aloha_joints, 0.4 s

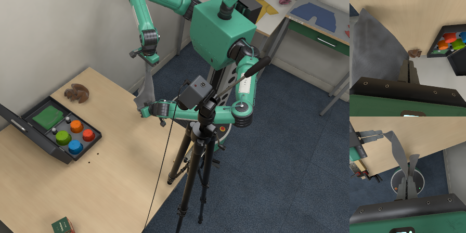R joints 119 17 -107 95 -63 81 63, 548 -6 384, -1 -1 -100, 15 -99 1, 2. L joints 92 43 -108 94 -55 32 -59, 661 97 226, 20 -73 -65, 98 13 16, 2. Torso joints 620. Base. Camera 1129 855 1418, -41 -42 -81, -81 58 11
[1.613, 0.757, -1.878, 1.649, -0.955, 0.557, -1.028, 0.02, 2.080, 0.295, -1.865, 1.660, -1.094, 1.419, 1.099, 0.02, 0.620, 0.000, 0.000, 0.000]

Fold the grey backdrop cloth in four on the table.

[1.700, 0.664, -1.898, 1.561, -1.016, 0.762, -1.111, 0.00, 2.073, 0.318, -1.870, 1.722, -1.113, 1.396, 1.102, 0.00, 0.620, 0.000, 0.000, 0.000]
